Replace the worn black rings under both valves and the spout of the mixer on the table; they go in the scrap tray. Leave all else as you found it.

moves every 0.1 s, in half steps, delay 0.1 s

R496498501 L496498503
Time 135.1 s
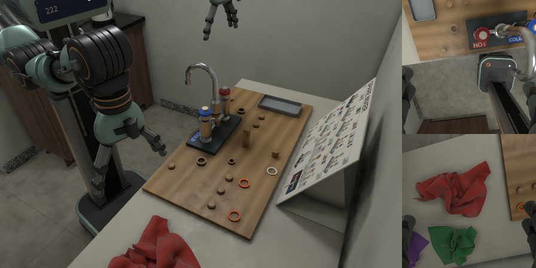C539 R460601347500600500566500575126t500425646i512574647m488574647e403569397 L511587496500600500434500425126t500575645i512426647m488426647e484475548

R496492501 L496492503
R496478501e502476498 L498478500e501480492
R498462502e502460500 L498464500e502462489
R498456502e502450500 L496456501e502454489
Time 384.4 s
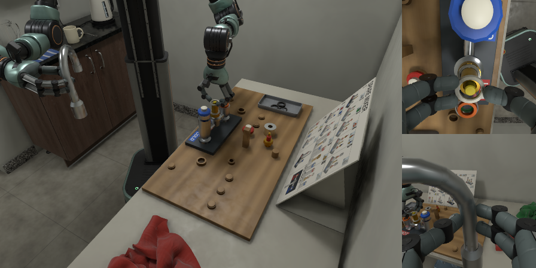C539 R409587409597517482481500402012t500485644i512515645m488514645e357588499 L506642464498600501414498552025t500524630i512482631m488481631e522592542

hold
L500498500
L500500500
L500506500
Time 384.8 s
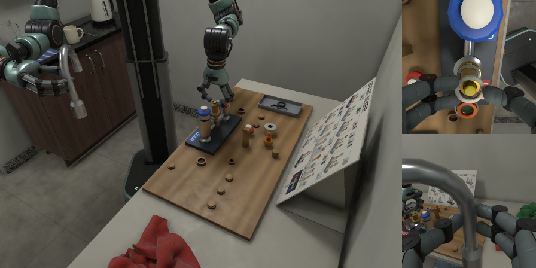C539 R409587409597517482481500402012t500485644i512515645m488514645e357588499 L506642464498600501414498552025t500524630i512482631m488481631e522592542

L498512502
L498520502
L498528502
L500528502
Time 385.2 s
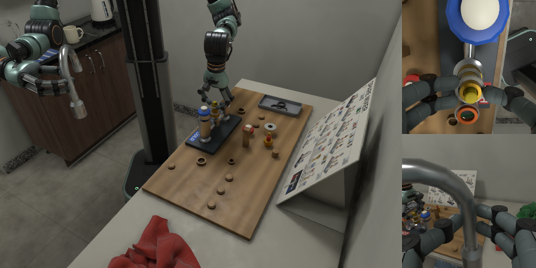C539 R409587409597517482481500402012t500485644i512515645m488514645e357588499 L506647464498600501414497552025t500524630i512482631m488481631e519593542

L500524502
hold
L498502502
hold
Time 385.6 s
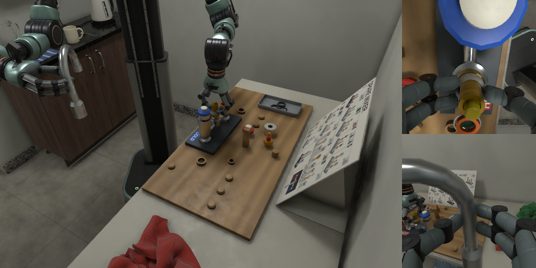C539 R409587409597517482481500402012t500485644i512515645m488514645e357588499 L506650464498600501414498552025t500524630i512482631m488481631e518594542

hold
Lt500494497i500504499m500504499
L500496502t500498499i500501500m500501500
L500494502t500501500i500499500m500499500
Lt500503500i500498500m500498500
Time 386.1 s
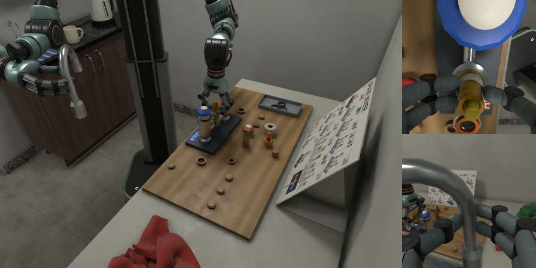C539 R409587409597517482481500402012t500485644i512515645m488514645e357588499 L506650464498600501414498552025t500524630i512482631m488481631e518594542

L500494502t500504500i500496500m500496500
L498492502t500508500i500490500m500491500
L498482502t500505500
L498472502t500503500
